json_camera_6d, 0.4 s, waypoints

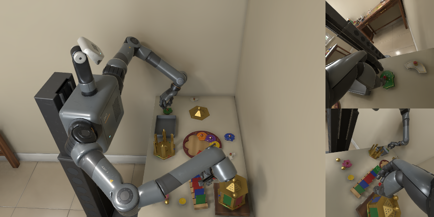R 184 300 1212, 7 74 67, -31 -62 72, 21, tips 17 28 124, 25 66 125, 6 65 124, -13 40 66. L 27 -21 1842, 7 74 67, 90 -34 28, 22, tips 16 -28 123, 25 -66 125, 6 -66 125, -13 -40 66. Base. Camera 2050, -6 -74 -67
{"right": {"position": [0.184, 0.300, 1.212], "rotation": [-0.949, 0.254, -0.185, -0.307, -0.624, 0.719], "gripper": 0.021, "thumb": [0.017, 0.028, 0.124], "index": [0.025, 0.066, 0.125], "middle": [0.006, 0.065, 0.124], "ring": [-0.013, 0.040, 0.066]}, "left": {"position": [0.027, -0.021, 1.842], "rotation": [-0.433, -0.581, 0.689, 0.898, -0.341, 0.277], "gripper": 0.022, "thumb": [0.016, -0.028, 0.123], "index": [0.025, -0.066, 0.125], "middle": [0.006, -0.066, 0.125], "ring": [-0.013, -0.040, 0.066]}, "base": [0.000, 0.000, 0.000]}

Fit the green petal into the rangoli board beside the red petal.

{"right": {"position": [0.183, 0.300, 1.212], "rotation": [-0.949, 0.254, -0.185, -0.307, -0.624, 0.718], "gripper": 0.021, "thumb": [0.017, 0.027, 0.124], "index": [0.025, 0.066, 0.124], "middle": [0.006, 0.065, 0.124], "ring": [-0.013, 0.040, 0.067]}, "left": {"position": [0.028, -0.005, 1.856], "rotation": [-0.434, -0.582, 0.687, 0.898, -0.342, 0.277], "gripper": 0.022, "thumb": [0.016, -0.028, 0.123], "index": [0.025, -0.066, 0.125], "middle": [0.006, -0.066, 0.124], "ring": [-0.013, -0.040, 0.066]}, "base": [0.000, 0.000, 0.000]}
